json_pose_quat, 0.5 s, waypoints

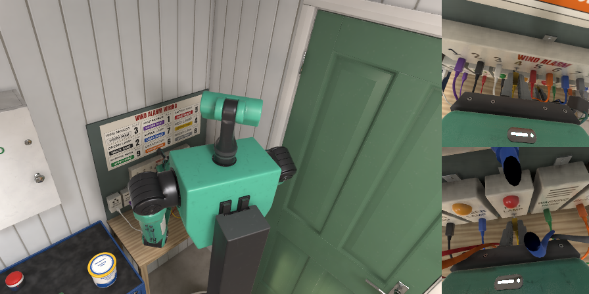R 668 -15 116, 64 18 -75, 34 -94 6, 12. L 631 94 264, 64 23 -74, 34 -94 0, 12. Base. Camera -586 339 1342, 72 -36 -59, -39 -92 9
{"right": {"position": [0.668, -0.015, 0.116], "rotation": [0.031, -0.919, -0.172, -0.353], "gripper": 0.012}, "left": {"position": [0.631, 0.094, 0.264], "rotation": [0.062, -0.918, -0.160, -0.357], "gripper": 0.012}, "base": [0.000, 0.000, 0.000]}

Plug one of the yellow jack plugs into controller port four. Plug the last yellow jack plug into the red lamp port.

{"right": {"position": [0.680, -0.011, 0.117], "gripper": 0.000}, "left": {"position": [0.643, 0.098, 0.264], "rotation": [0.062, -0.918, -0.161, -0.358], "gripper": 0.000}}
